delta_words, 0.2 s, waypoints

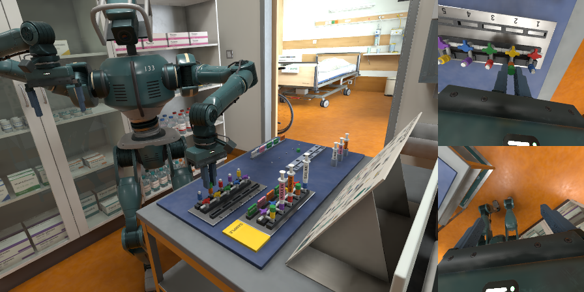R -484 153 757, 0 100 0, -97 0 -23, 110. L -55 385 674, 0 100 0, -77 0 -64, 14. Base. Camera 465, -3 37 93, 100 7 0

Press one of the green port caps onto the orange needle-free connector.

R right 1 near 3 tipaway 0 L right 1 down 8 near 1 tipaway 0 close 14 B500500500
